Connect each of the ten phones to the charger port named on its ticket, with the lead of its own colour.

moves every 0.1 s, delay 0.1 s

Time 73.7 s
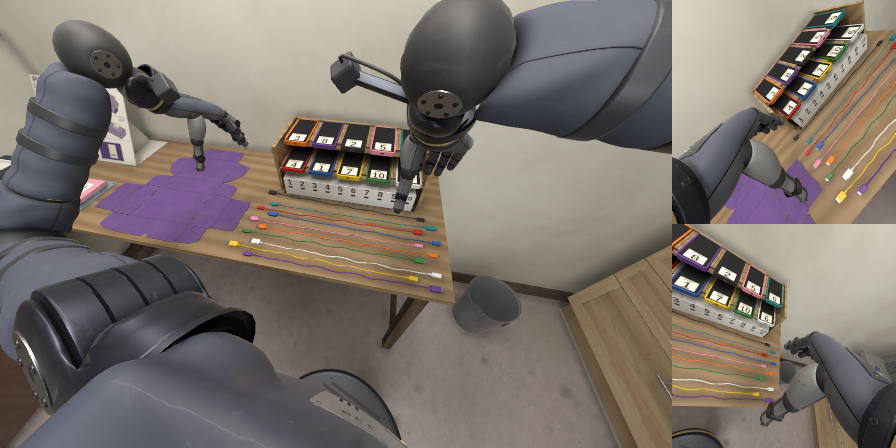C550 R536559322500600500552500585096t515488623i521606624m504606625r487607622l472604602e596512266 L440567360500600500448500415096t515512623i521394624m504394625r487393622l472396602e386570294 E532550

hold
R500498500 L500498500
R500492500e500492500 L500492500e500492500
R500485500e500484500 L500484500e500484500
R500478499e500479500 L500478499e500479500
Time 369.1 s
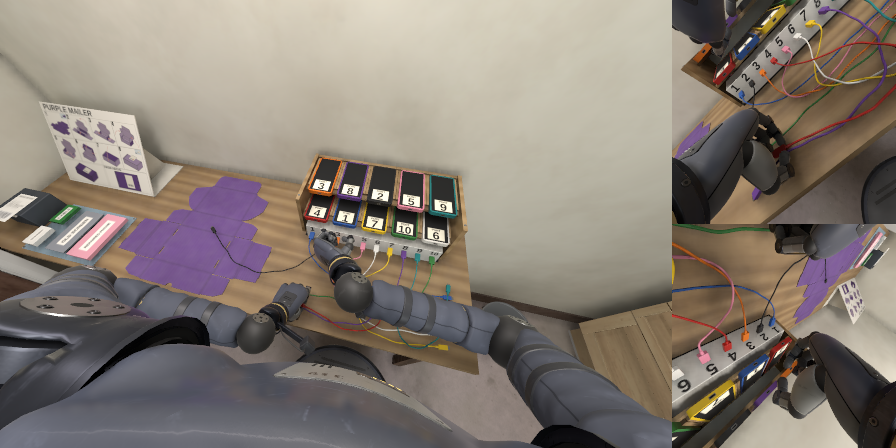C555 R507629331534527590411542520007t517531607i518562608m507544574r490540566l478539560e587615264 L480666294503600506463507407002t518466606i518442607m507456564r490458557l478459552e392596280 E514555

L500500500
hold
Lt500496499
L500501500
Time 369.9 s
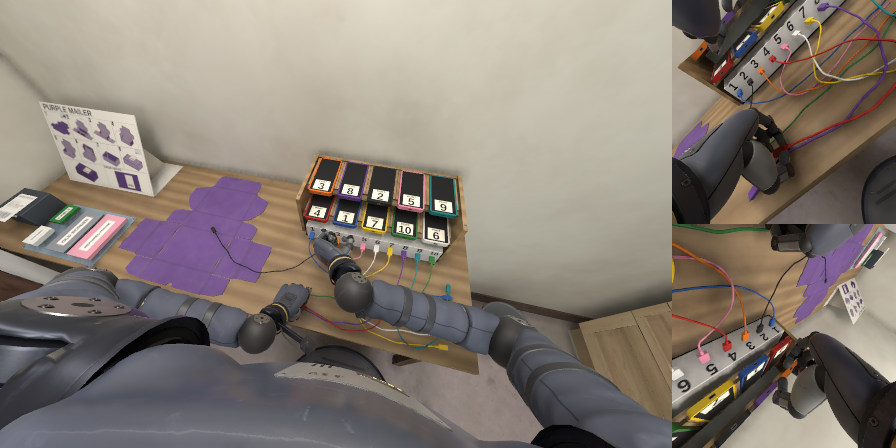C555 R507629331534527590411542520007t517531607i518562608m507544574r490540566l478539560e587615264 L480669294503600506463507408002t517466606i519442608m507456564r490458557l478459552e392597280 E514555

L500507499
hold
hold
hold
Lt501498499i500501498m500500502r500501502l501500501
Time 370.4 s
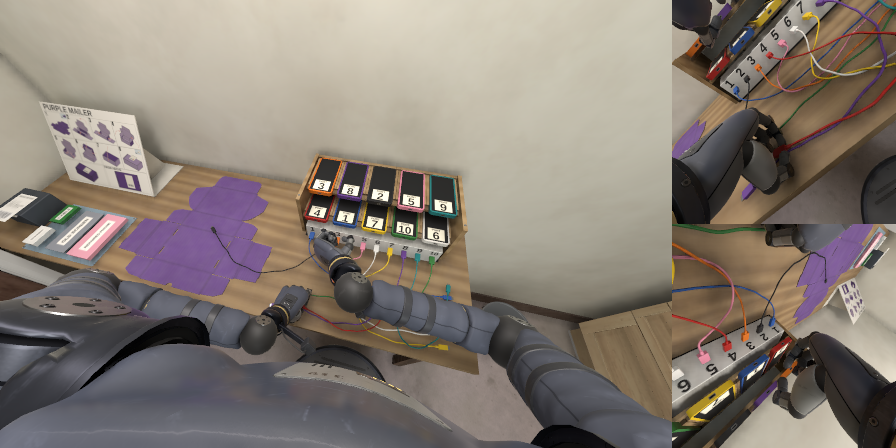C555 R507629331534527590411542520007t517531607i518562608m507544574r490540566l478539560e587615264 L480671294503600506463507407002t517465606i519442608m507456564r490458557l478459552e393598279 E514555

Lt500502500i499497499m500500506r500501504l500501503
Lt500505501i499494500m500500506r500501508l501502506
Lm500500506
Lm500500502l500501504
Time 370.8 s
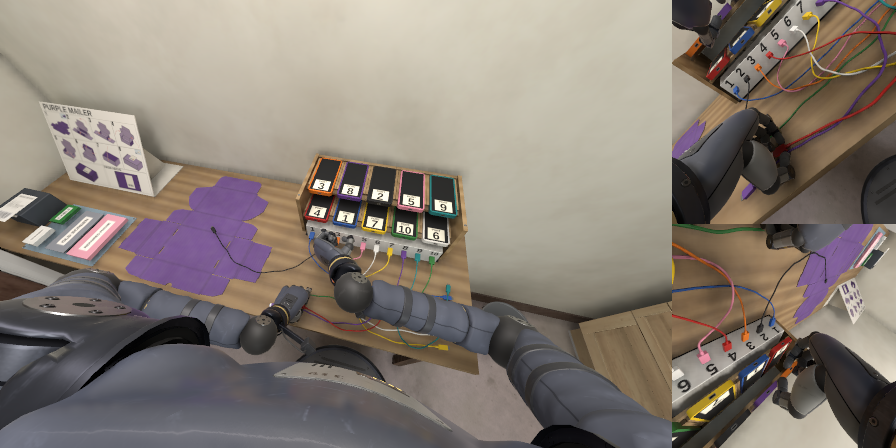C555 R507629331534527590411542520007t517531607i518562608m507544574r490540566l478539560e587615264 L479671294503600506463507407005t517467606i518438608m507456570r490459562l479460555e393598279 E514555

Lt500503500m500501503
L500501500
L500500500
L501498500
L502496500
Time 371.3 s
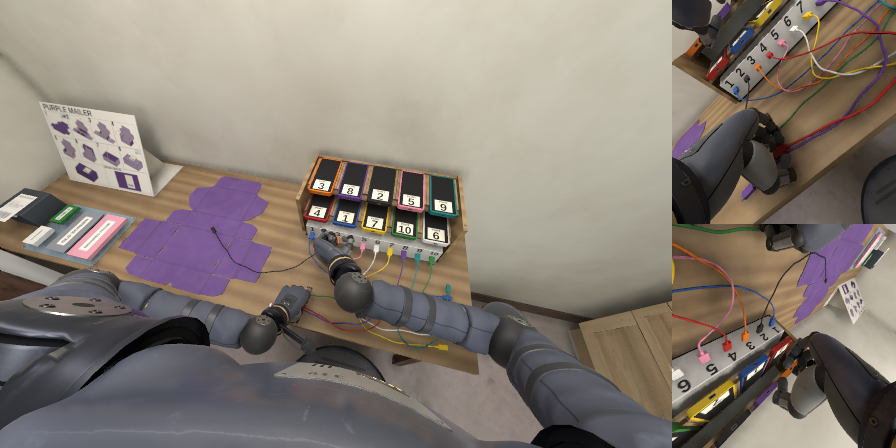C555 R507629331534527590411542520007t517531607i518562608m507544574r490540566l478539560e587615264 L480671294503600506463507407010t517471606i518436608m507457574r490459566l478461559e393598279 E514555

L504497499t500499501
L506498497
L507499496t500499500
L506500497
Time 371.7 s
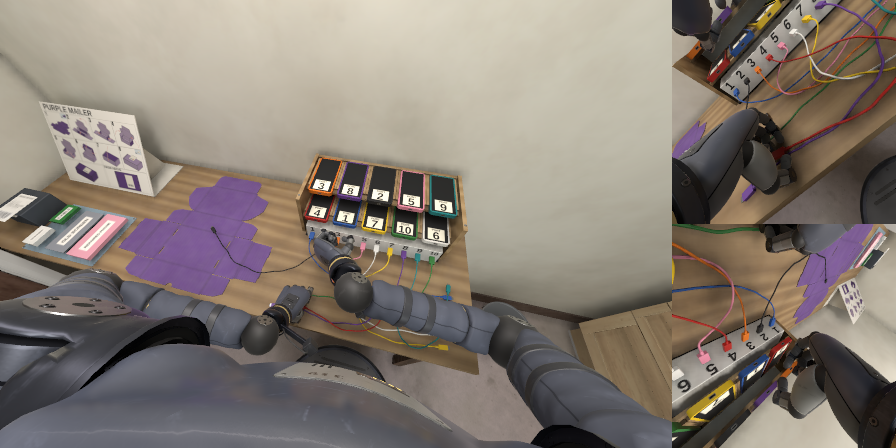C555 R507629331534527590411542520007t517531607i518562608m507544574r490540566l478539560e587615264 L481670294503600506463507407010t517471607i518436608m507457574r490459566l478461559e394599279 E514555

L504500499
hold
hold
Li500501500
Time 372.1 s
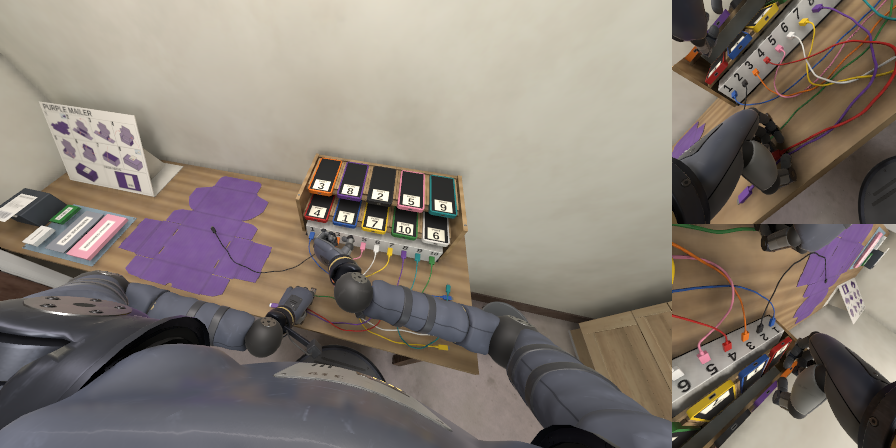C555 R507629331534527590411542520007t517531607i518562608m507544574r490540566l478539560e587615264 L483670293503600506463507407009t517470606i518436608m507457574r490459566l478461559e395600279 E514555

Lt500495500i500505500
hold
Li501505500
Li500504500
Lt500499500
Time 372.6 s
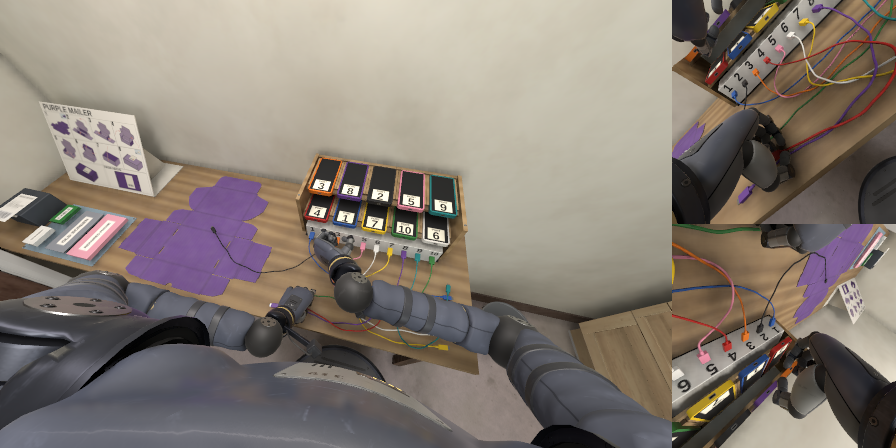C555 R507629331534527590411542520007t517531607i518562608m507544574r490540566l478539560e587615264 L483670293503600506463507407002t517466607i518441608m507457574r490459566l478461559e395600279 E514555

Lt500498500
Lt500501499i500502499
Lt501498498i501504498m500500498r500500498l501500498
Lt500500499i500501499m499500500r500501500l501500500
Lt500498499i500502499m500500499r500500499l500500499
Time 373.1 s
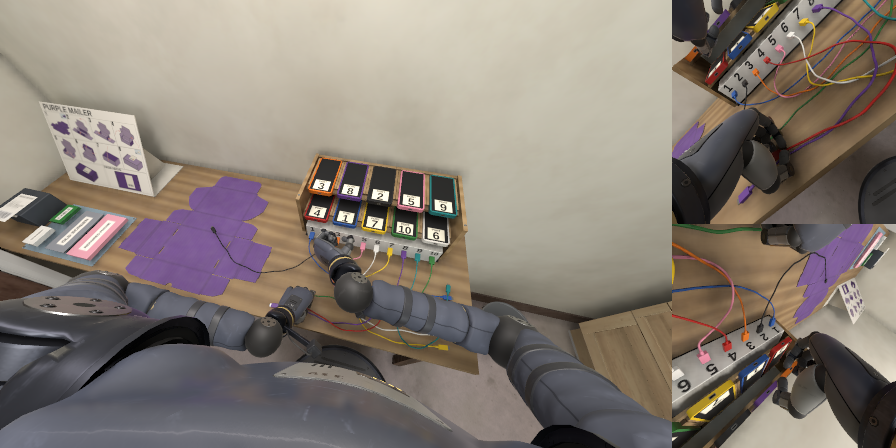C555 R507629331534527590411542520007t517531607i518562608m507544574r490540566l478539560e587615264 L483670293503600506463507407000t518465606i519445607m507457574r490459565l479461559e395600279 E514555

Lt500499501i500497501m500500501r500500501l500500501
Ll500500501
L497500501t500500501
L491500503
L486500506e490487502
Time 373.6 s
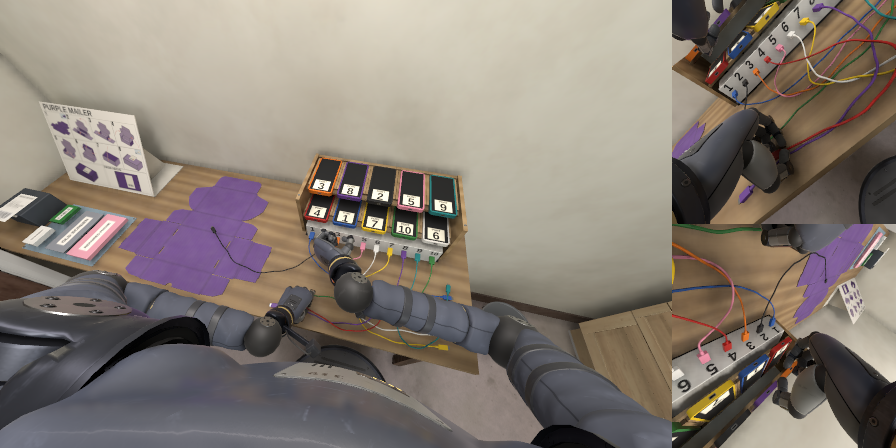C555 R507629331534527590411542520007t517531607i518562608m507544574r490540566l478539560e587615264 L482670293503600506463507407000t518463606i519443608m506457574r490460566l479461559e395600279 E514555

L483500507e488484503
L482500507
L482500508
L482499508
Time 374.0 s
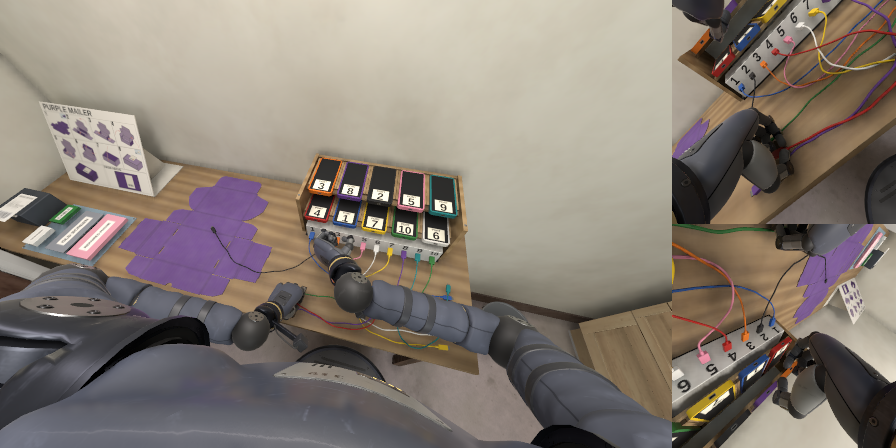C555 R507629331534527590411542520007t517531607i518562608m507544574r490540566l478539560e587615264 L475670296503600506463507407000t518463606i519443608m506457574r490460566l479461559e390594279 E514555

L481499508
L482500508
L482500507
L482500507
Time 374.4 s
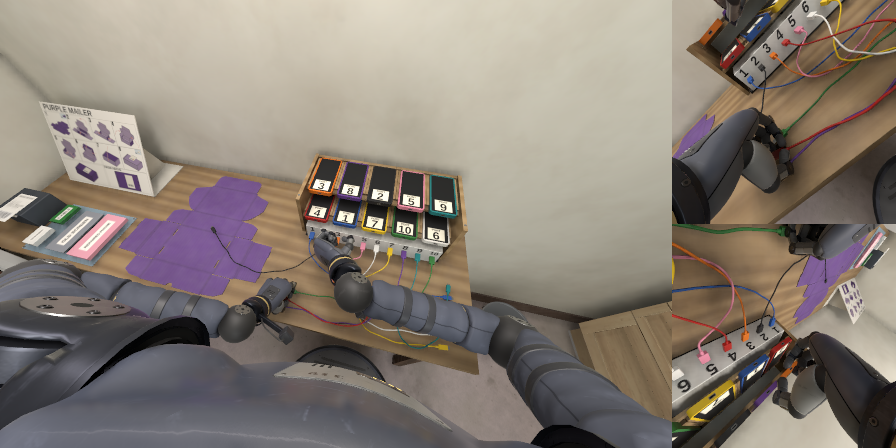C555 R507629331534527590411542520007t517531607i518562608m507544574r490540566l478539560e587615264 L468670299503600506463507408000t518463606i519443608m506457574r490460566l479461559e385587278 E514555

L481500507
L481500508
L482500508
L484499507
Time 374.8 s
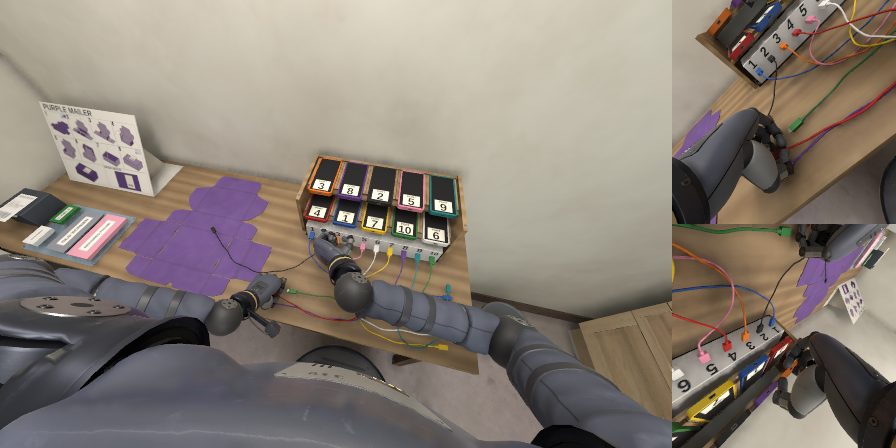C555 R507629331534527590411542520007t517531607i518562608m507544574r490540566l478539560e587615264 L459670302503600506463507407000t518463606i519443608m506457574r490460566l479461559e381580277 E514555

L487498505
L491494504
L494489502
L494486502
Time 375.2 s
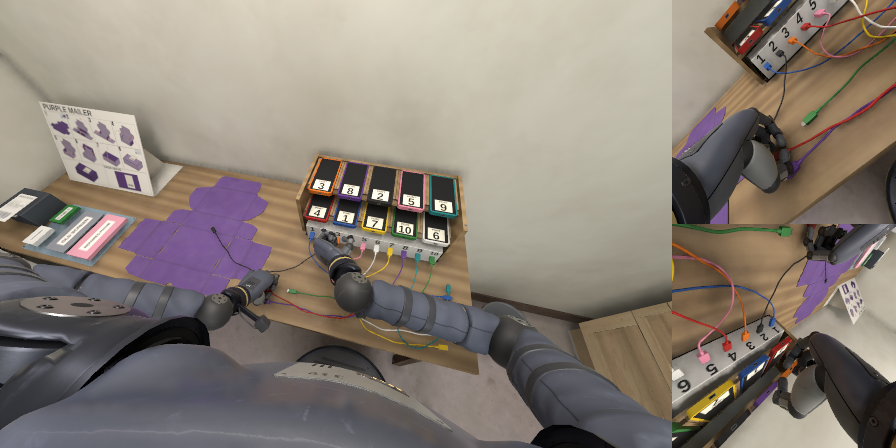C555 R507629331534527590412542520007t517531607i518562608m507544574r490540566l478539560e587615264 L454668304503600506463507407000t518463606i519443608m506457574r490460566l479461559e378575276 E514555

L492487503
L493491503
hold
hold
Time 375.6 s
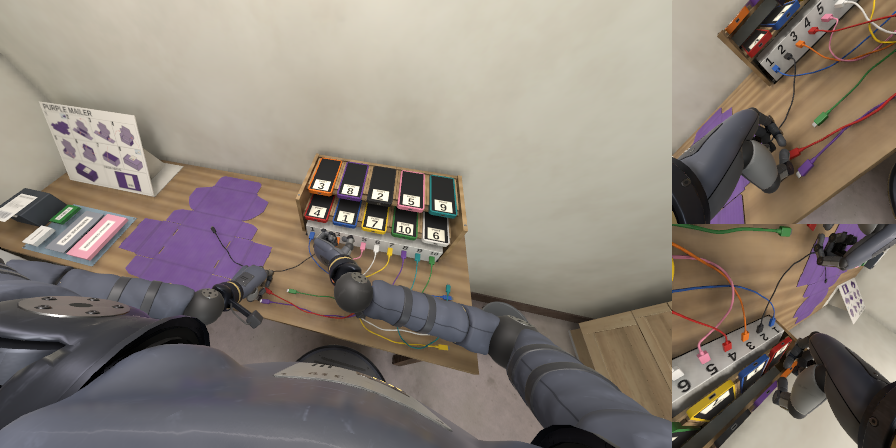C555 R507629331534527590411542520007t517531607i518562608m507544574r490540566l478539560e587615264 L451664305503600506463507407000t518463606i519443608m506457574r490460566l479461559e376569275 E514555

Lt500501500
L500500500500503500500t500507500i499493500
R500500499500500499500 L499500499500506500500
L497499498500510500500i499495500
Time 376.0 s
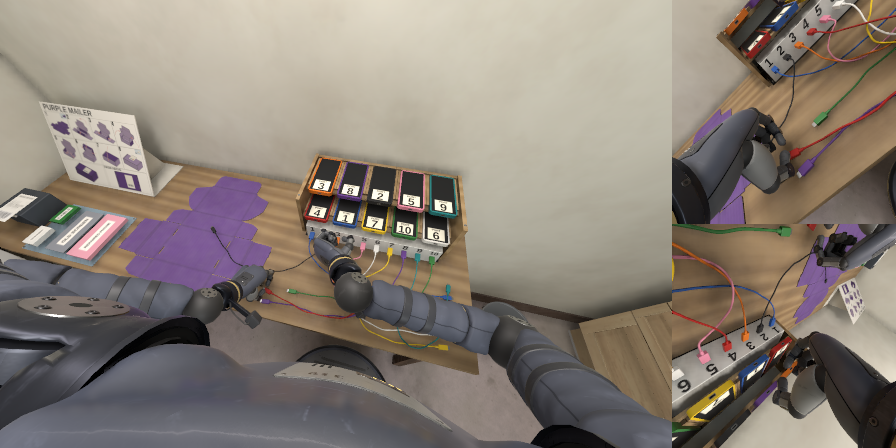C555 R507629331534527590411542520007t517531607i518562608m507544574r490540566l478539560e587615264 L451664305503600506461507408001t518465606i519441608m506457574r490460566l479461559e376569274 E514555

L496499497500514500500
L496500496500516500500
L497500496500517500500
L497500497500516500500
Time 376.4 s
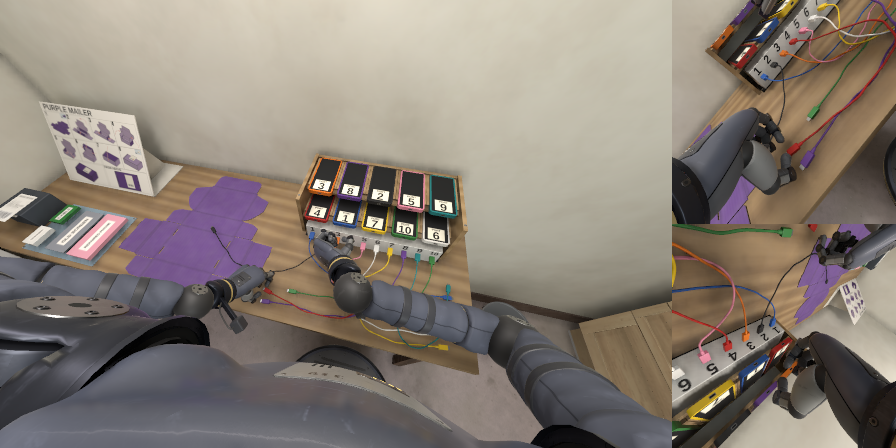C555 R507629330534527590412543520007t517531607i518562608m507544574r490540566l478539560e587615264 L450664304504600506445507417008t518470606i518436608m506457574r490460566l479461559e374564273 E514555

L497499498500514500500
L498499498500510500500
L499500498500507500500
hold
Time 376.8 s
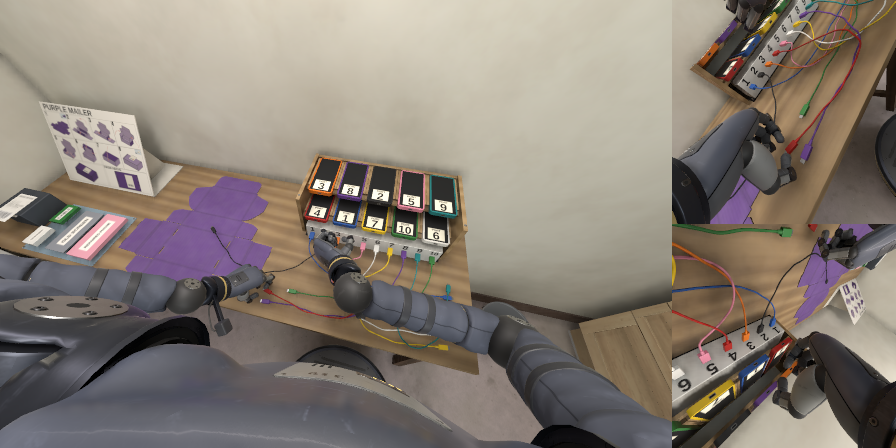C555 R507629330534527590412543520007t517531607i518562608m507544574r490540566l478539560e587615264 L449663303505600505429507430008t518470606i518436608m506457574r490460566l479461559e373560272 E514555

hold
hold
L504503504500501500500
L508507507500502499500
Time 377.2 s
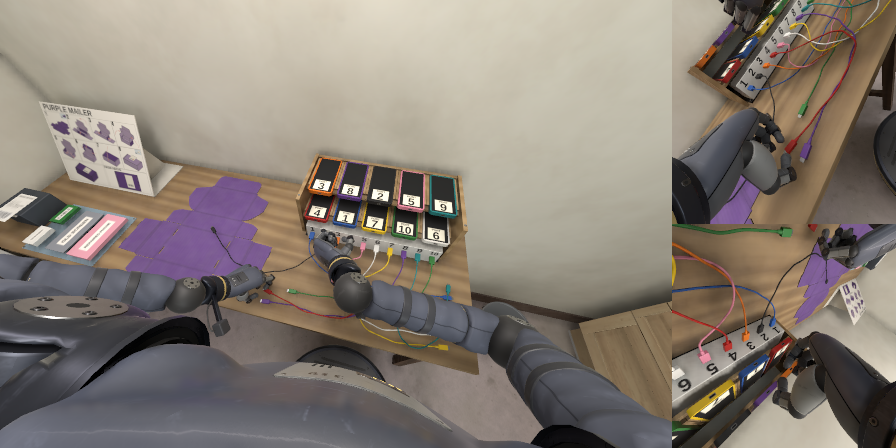C555 R507629330534527590412543520007t517531607i518562608m507544574r490540566l478539560e586615264 L449663303505600505427507432008t518470606i518436608m506457574r490460566l479461559e373560272 E514555

L509512508
L508514506500501500500
L504513503500501500500
L501510501
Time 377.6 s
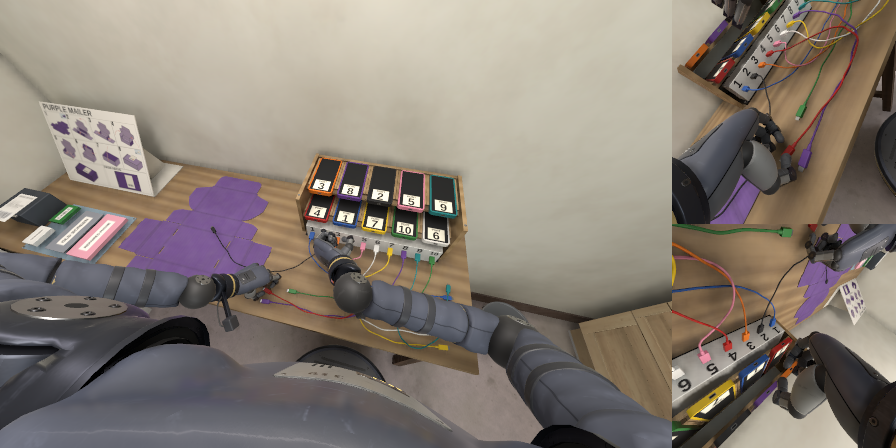C555 R507629330534527590412543520007t517531607i518562608m507544574r490540566l478539560e586615264 L452668306506600505426507433008t518470606i518436608m506457574r490460566l479461559e375566274 E514555

L500508500
L500506500e503503505
L500504500e502501504
Lt500501501
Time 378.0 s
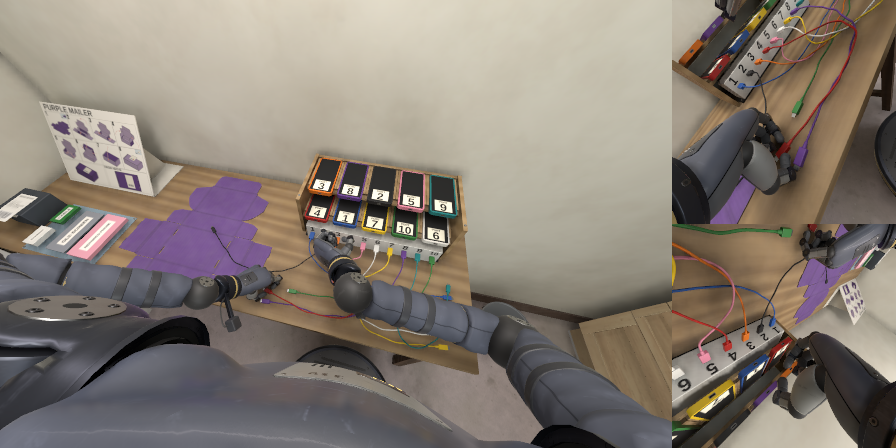C555 R507629330534527590412543520007t517531607i518562608m507544574r490540566l478539560e587615264 L452671306506600505425507434008t517469605i518436608m506457574r490460566l479461559e376568276 E514555

Lt500501502
hold
Lt500497502i500504500
Lt500496501i500505500
Li500505500
